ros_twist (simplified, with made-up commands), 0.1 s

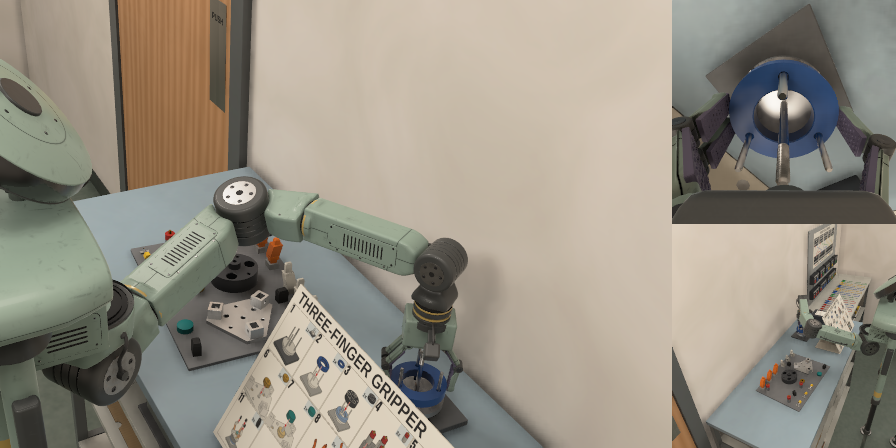R 734 -175 71, -1 0 -100, 81 -58 -1, 99. Base. Camera -15 -936 1014, 49 70 -52, 84 -53 9

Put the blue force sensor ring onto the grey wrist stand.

twist: {linear: {x: 0.002, y: -0.001, z: -0.044}, angular: {x: 0.00, y: 0.00, z: 0.00}}
gripper: {position: 0.088}
cmd_vel: {linear: {x: 0.000, y: 0.000}, angular: {z: 0.00}}
